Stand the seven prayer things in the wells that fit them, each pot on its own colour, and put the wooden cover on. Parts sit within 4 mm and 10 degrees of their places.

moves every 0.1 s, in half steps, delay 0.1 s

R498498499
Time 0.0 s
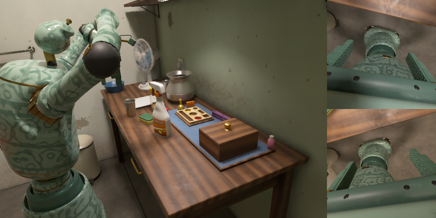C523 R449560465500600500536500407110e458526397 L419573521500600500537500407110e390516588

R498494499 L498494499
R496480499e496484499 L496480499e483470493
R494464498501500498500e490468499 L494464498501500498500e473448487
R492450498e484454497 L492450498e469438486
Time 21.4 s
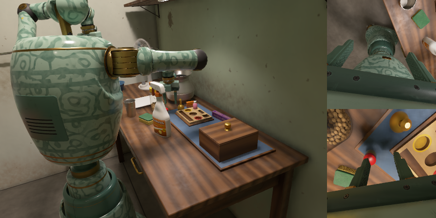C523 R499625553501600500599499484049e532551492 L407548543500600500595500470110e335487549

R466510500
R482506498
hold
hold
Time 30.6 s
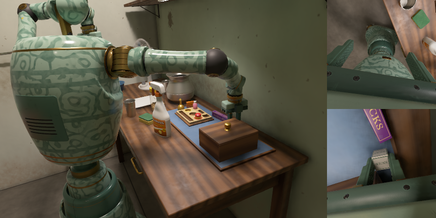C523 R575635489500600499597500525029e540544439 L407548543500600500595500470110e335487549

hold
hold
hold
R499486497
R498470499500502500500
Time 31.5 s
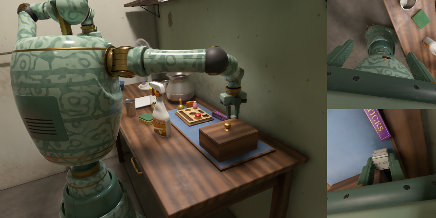C523 R573626491500600499598500518029e539542436 L407548543500600500595500470110e335487549

R473472531500538500500
R473478531500538500500
R473482531500540500500
R473486531499540502500
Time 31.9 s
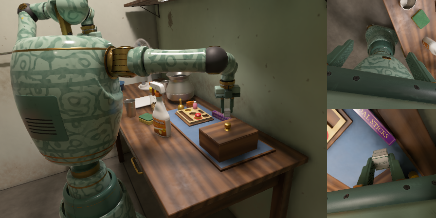C523 R567619498501600499599499487029e539542437 L407548543500600500595500470110e335487549

R473490531499538502500
R474492529500538500500
R474494529502538501500
R473494531502538501500
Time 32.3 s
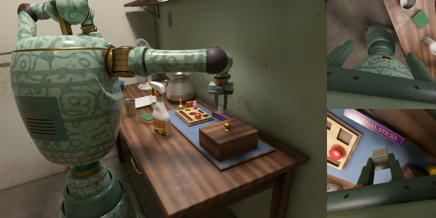C523 R563618504501600498593499463029e540543440 L407548543500600500595500470110e335487549

R473496531500538500500
R473500531500540500500
R475502532500540500500
R476502530500538500500
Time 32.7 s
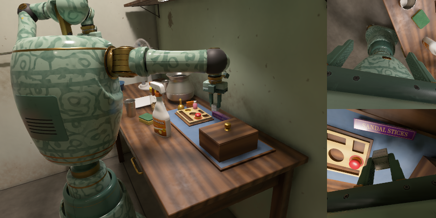C523 R556617512501600499576499435029e541544444 L407548543500600500595500470110e335487549

R474506529500538500500
R474508529500538500500
R474514529502538501500
R476518530502536501500
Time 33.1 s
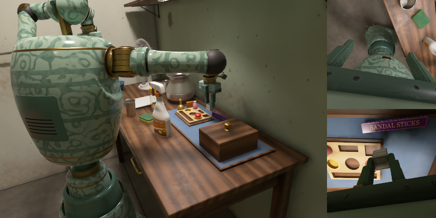C523 R551619519501600499554498416029e541546450 L407548543500600500595500470110e335487549

R479526525499530502500
R484530518500524500500e500506525
R491530510500514500500
R497522503
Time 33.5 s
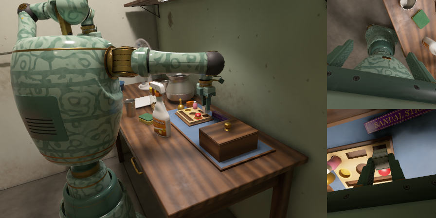C523 R548624523500600499537499407029e541548456 L407548543500600500595500470110e335487549

R499514497
hold
hold
hold
R502502501
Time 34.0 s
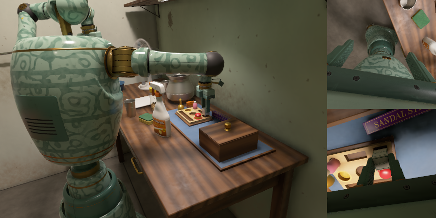C523 R547628524500600499535499406029e541549457 L407548543500600500595500470110e335487549

R502508501
R500512500
R498512499
R500514500
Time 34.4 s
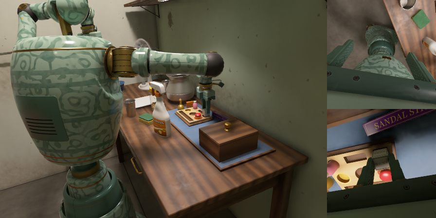C523 R547630524500600499536499407029e541550457 L407548543500600500595500470110e335487549

R501516498
R501514498
R500510500
hold
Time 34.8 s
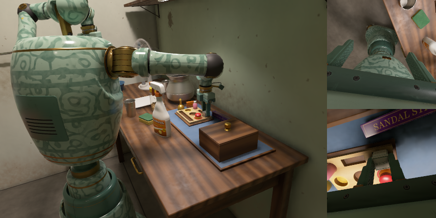C523 R547633524500600499535499406029e541551458 L407548543500600500595500470110e335487549

hold
R498500499
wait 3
R500500500500500500512
hold
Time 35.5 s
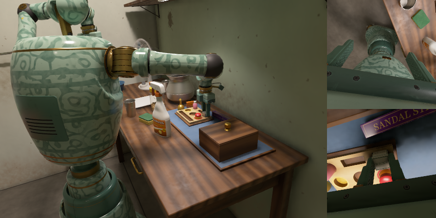C523 R547633524500600499535499407029e541551458 L407548543500600500595500470110e335487549

hold
hold
R499492497
R499480497
R506462489500502500508
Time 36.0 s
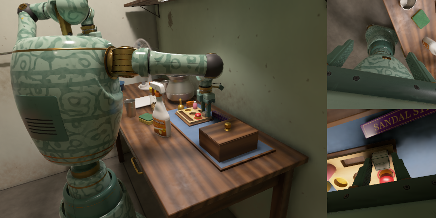C523 R547633524500600499535499407041e541551458 L407548543500600500595500470110e335487549

R517442474500504500500
R532436452500506500500
R545442431500508500500
R551456420500510500500
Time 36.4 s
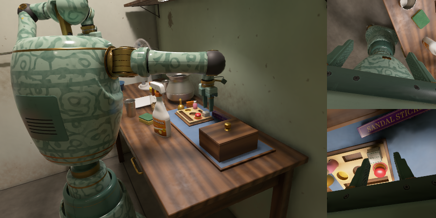C523 R551622518501600499533499406049e541547451 L407548543500600500595500470110e335487549

R555466415500510500500
R559474410500512500500
R559480408500512500500
R559484408500512500500
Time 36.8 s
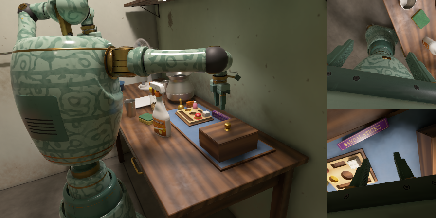C523 R562614500501600499526499403049e539541436 L407548543500600500595500470110e335487549

R560488410498510499500
R559496410498510499500
R559502408500512500500e484496463
R555510413500512500500
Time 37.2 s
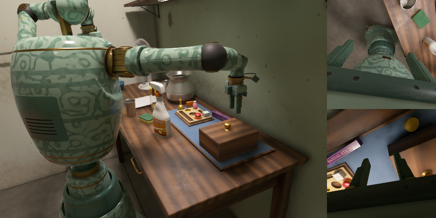C523 R573612483501600499519499402049e535537425 L407548543500600500595500470110e335487549

R550518422500510500500
R539530439498506499500
R524542466499504497500
R511542487
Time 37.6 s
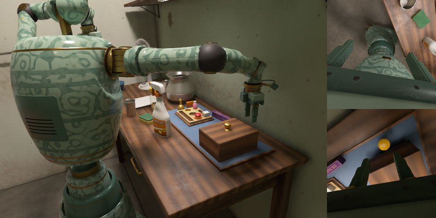C523 R585616464500600499511499401049e534537421 L407548543500600500595500470110e335487549

R503532497
R498518499
R498508499
hold
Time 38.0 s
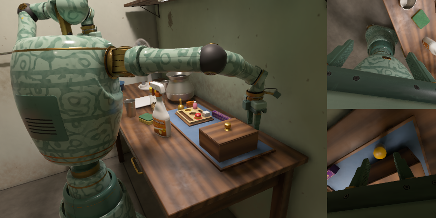C523 R586623462500600499510499400049e535538423 L407548543500600500595500470110e335487549

hold
R500504500
R499512502500500500497
R499526502
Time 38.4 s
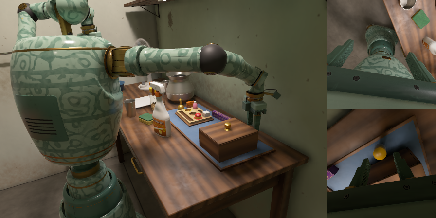C523 R586624462501600499510499401049e535538424 L407548543500600500595500470110e335487549

R499538502500500500497
R499540504
R499536502500500500497
R499524502
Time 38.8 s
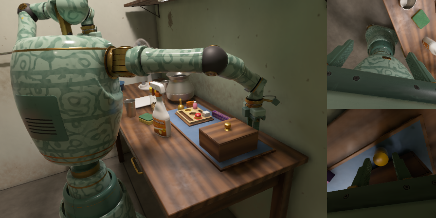C523 R586631463500600499510499401043e536540427 L407548543500600500595500470110e335487549

R500514500501500498497
hold
hold
hold
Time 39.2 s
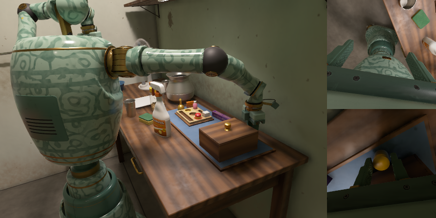C523 R586635463501600499510499401037e537541429 L407548543500600500595500470110e335487549

R500500500500500500497
R500500500500500500496
R500500500500500500497
hold
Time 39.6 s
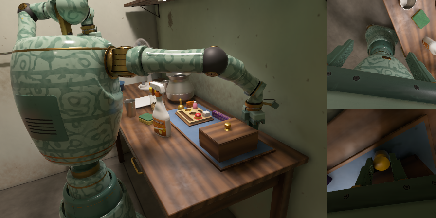C523 R586635463501600499510499401031e537541429 L407548543500600500595500470110e335487549

R498498499500500500497
hold
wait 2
R501486498
R501470498
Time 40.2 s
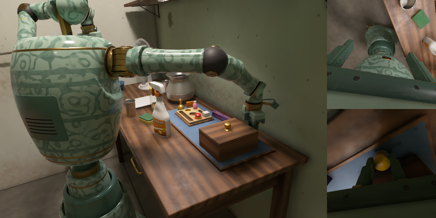C523 R586635463501600499510499401031e537541429 L407548543500600500595500470110e335487549

R500444500
R498424499
R495414503e487490469
R491414510
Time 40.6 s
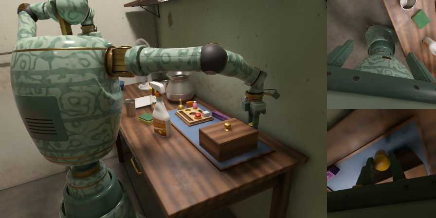C523 R586622463501600499510499401031e535538424 L407548543500600500595500470110e335487549

R475428532501498503500
R459444554499494502500
R445464573499492502500
R438480583499492502500
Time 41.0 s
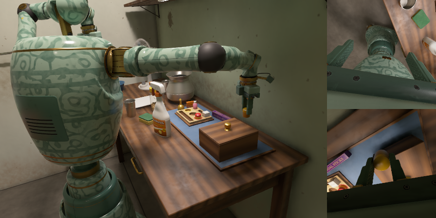C523 R582609470501600499512499401031e533536421 L407548543500600500595500470110e335487549

R434492588499492502500
R434500588500492500500
R434506588502492501500
R434510586502494501500
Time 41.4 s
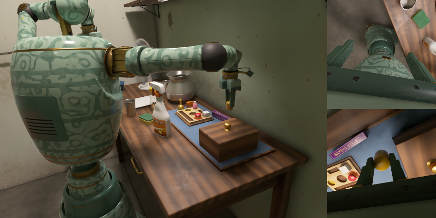C523 R567607490501600499518498402031e536537427 L407548543500600500595500470110e335487549

R435512584499494502500
R435514584499492502500
R436518587500492500500
R437520585500492500500
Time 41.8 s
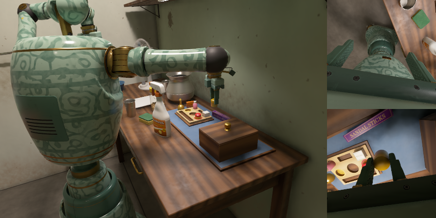C523 R554610509501600498524498403031e540541439 L407548543500600500595500470110e335487549

R435522584502492501500e508522580
R435524584502492501500
R438524583500492500500
R438528581500492500500
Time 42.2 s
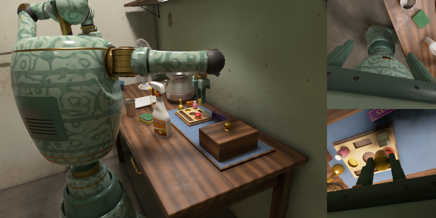C523 R540615527501600499529499404031e542547455 L407548543500600500595500470110e335487549

R441530578502492501500
R445530573502494501500
R454530559500496500500
R468528542501496498500
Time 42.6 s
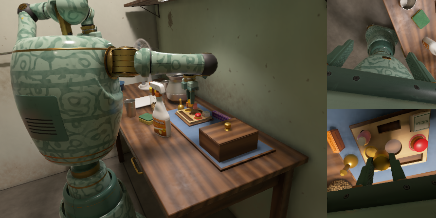C523 R528622544500600498534499406031e539553473 L407548543500600500595500470110e335487549

R483524522
R494518506
R498510499
hold
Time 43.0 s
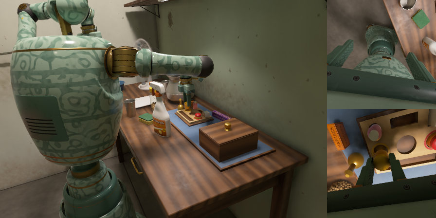C523 R525627548501600498535498406031e537556480 L407548543500600500595500470110e335487549

hold
hold
R504502501
R507508504
R505512504
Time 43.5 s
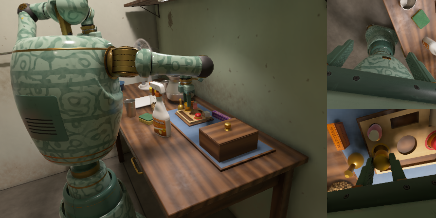C523 R525628548501600499535499406031e536556480 L407548543500600500595500470110e335487549

R500514500
R499516497
R501516498
R500512500
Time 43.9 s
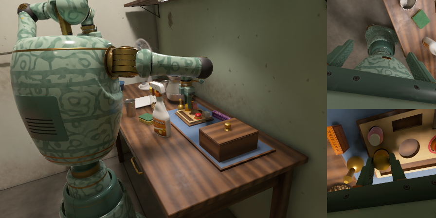C523 R526631548501600499535498406031e536558481 L407548543500600500595500470110e335487549

R500510500
hold
hold
hold
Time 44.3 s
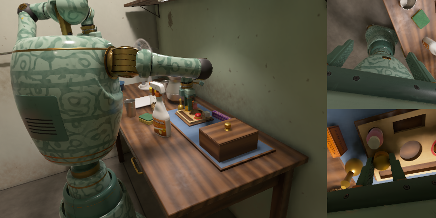C523 R526633548501600499535498406031e535559481 L407548543500600500595500470110e335487549

R498498499500500500512
hold
hold
hold
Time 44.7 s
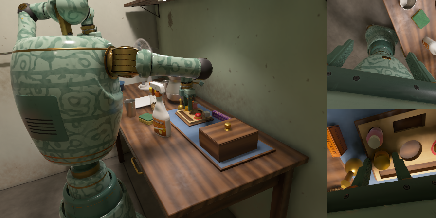C523 R526633548501600499535498406043e535559481 L407548543500600500595500470110e335487549

R500494500
R500482500
R501462503500500500497
R503442509
R507436525500504500497
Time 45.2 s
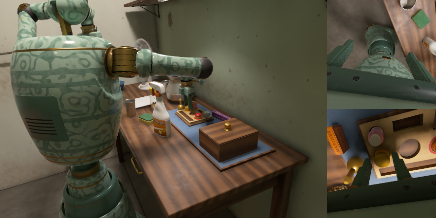C523 R526629549501600499535499406041e536557481 L407548543500600500595500470110e335487549

R511446544500506500500
R514470561500508500497
R518498575500510500500
R517522573500508500500
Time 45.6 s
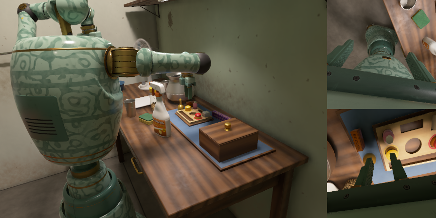C523 R529619557501600499531499405035e534554488 L407548543500600500595500470110e335487549

R513536559500506500500
R509536537503504499500
R505528518503502499500
R502518507503502499497
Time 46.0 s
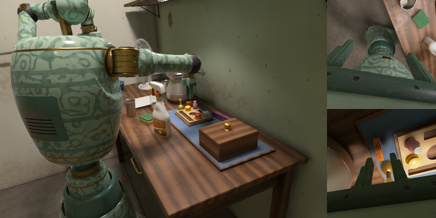C523 R532625570500600498526498404035e526557500 L407548543500600500595500470110e335487549

R501508503501502498497
R500502500
hold
hold
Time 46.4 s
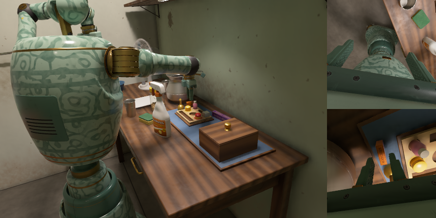C523 R532627571501600499525499403032e525559502 L407548543500600500595500470110e335487549

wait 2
R501506498500500500497
R499516497500500500496
R499528497500500500497
R500534500
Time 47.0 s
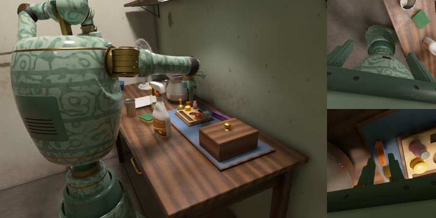C523 R532629571501600499525499403028e524559502 L407548543500600500595500470110e335487549

R500528500500500500497
R501516498
R498506499
hold
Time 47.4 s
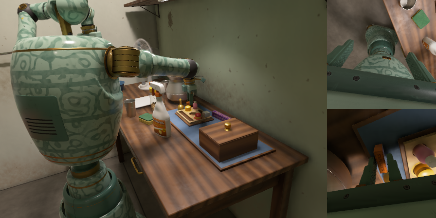C523 R532635571501600499525498403023e523562502 L407548543500600500595500470110e335487549

hold
R501500498500500500497
R501498498500500500496
R500498500500500500497
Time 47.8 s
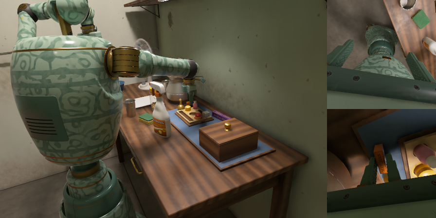C523 R532635571501600499525498403020e523562502 L407548543500600500595500470110e335487549

hold
R498500499500500500497
hold
hold
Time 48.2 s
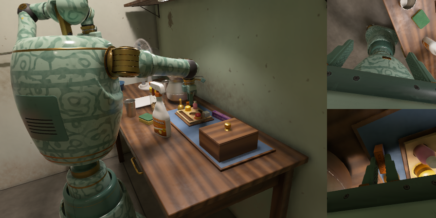C523 R532635571501600499525498403015e523562503 L407548543500600500595500470110e335487549

hold
R501486498
R501470496500496500500
R503448490502486501500
R506434483500478500500
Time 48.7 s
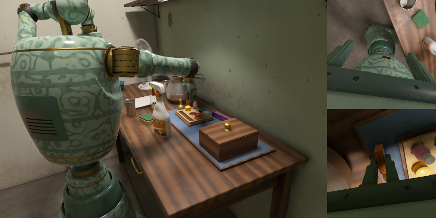C523 R532631570501600499528499404015e524561502 L407548543500600500595500470110e335487549

R507436479500470500500e527466475
R507446477500464500500
R509458473499462502500
R509464473499462502500
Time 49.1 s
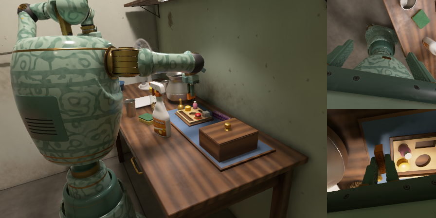C523 R533620567501600499546499411015e529555496 L407548543500600500595500470110e335487549

R510470474500462500500
R508474475498462499500
R508478475498462499500
R508482475500462500500
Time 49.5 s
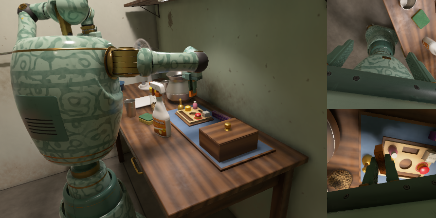C523 R535613560501600499572499430015e533553490 L407548543500600500595500470110e335487549

R509484473500464500500
R509486473499464502500
R509488473499462502500
R510492474500462500500
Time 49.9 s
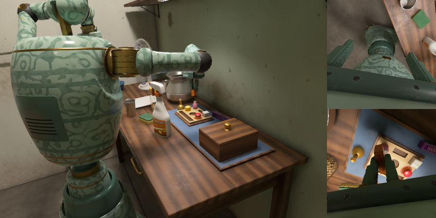C523 R537610555500600499588499453015e536552485 L407548543500600500595500470110e335487549

R508494475500462500500
R509496473498464499500
R508498475498464499500
R508500475500462500500
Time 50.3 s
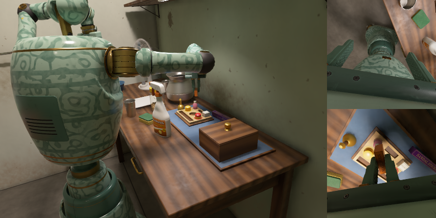C523 R539609550501600499598499479015e538552479 L407548543500600500595500470110e335487549

R508506475500462500500
R509510473500464500500
R510514474500464500500
R510520474500464500500
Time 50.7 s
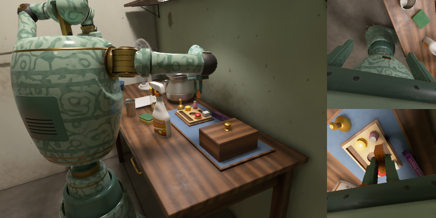C523 R541610545501600499600499503015e539552474 L407548543500600500595500470110e335487549

R508532475500464500500
R507544477500468500500
R505558485500478500500
R502562492500488500500
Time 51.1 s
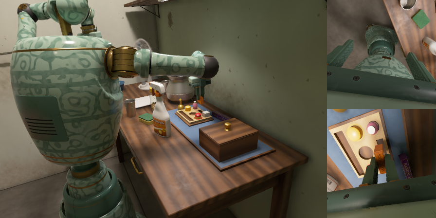C523 R543618539501600499595500531015e539555470 L407548543500600500595500470110e335487549

R499550496500494500500
R499530497
R498512499
hold
